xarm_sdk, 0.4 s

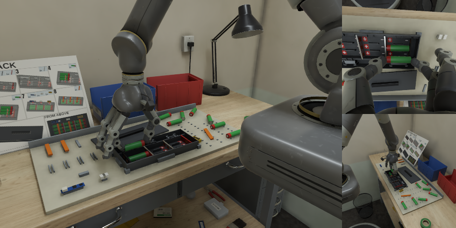R 502 173 71, 1 4 -100, 13 99 4, 60, tips 0 -43 176, 30 95 176, 0 40 178, -30 95 176. Base. Camera -79 515 436, 71 -59 -39, -64 -77 1
arm.set_servo_cartesian([502.0, 172.8, 70.8, 177.9, 0.1, 172.7])
arm.set_gripper_position(337)
arm.move_thumb(0.0, -43.3, 175.6)
arm.move_index(30.3, 95.0, 176.3)
arm.move_middle(0.0, 40.3, 177.9)
arm.move_ring(-30.3, 94.7, 176.2)
base.move(0.0, 0.0, 0.0)

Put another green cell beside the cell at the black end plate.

arm.set_servo_cartesian([501.9, 171.5, 65.7, 177.8, -0.1, 172.4])
arm.set_gripper_position(256)
arm.move_thumb(0.0, -37.5, 175.2)
arm.move_index(30.3, 94.7, 176.5)
arm.move_middle(0.0, 30.7, 176.1)
arm.move_ring(-30.3, 95.6, 176.1)
base.move(0.2, 0.0, 0.0)
